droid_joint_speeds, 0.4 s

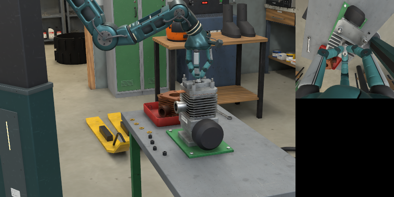R joints 59 25 91 13 -77 162, 356 -416 264, 2 -1 -100, -77 63 -2, 7, tips 0 -11 153, 11 6 152, -10 6 153. Torso joints 829. Base. Camera -1030 -1163 664, 78 55 -30, 57 -82 -3

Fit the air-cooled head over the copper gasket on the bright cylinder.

[0.00, 0.00, 0.00, 0.00, 0.00, 0.00, 0.90, 0.000, -0.027, 0.006, 0.029, 0.018, 0.009, -0.028, 0.018, 0.009, 0.000, 0.000, 0.000, 0.000]
